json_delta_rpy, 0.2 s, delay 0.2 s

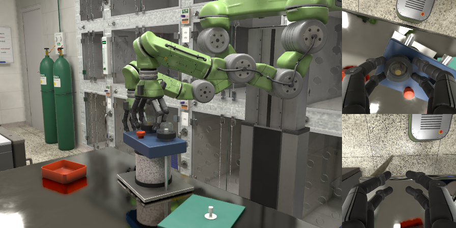R 377 -371 987, 0 0 -100, 0 100 0, 28, tips 18 -22 147, 18 21 146, -18 21 146, -18 -21 146. L 519 -98 1085, -1 0 -100, -20 98 0, 53, tips 18 35 147, 18 -34 146, -18 -34 146, -18 35 146. Base. Camera 1164 697 1315, -67 -72 -19, -73 68 0

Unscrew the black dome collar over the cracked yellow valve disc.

{"left": {"position": {"x": -0.9, "y": -0.2, "z": -0.7}, "rotation": {"roll": -0.1, "pitch": 0.1, "yaw": -24.0}}}
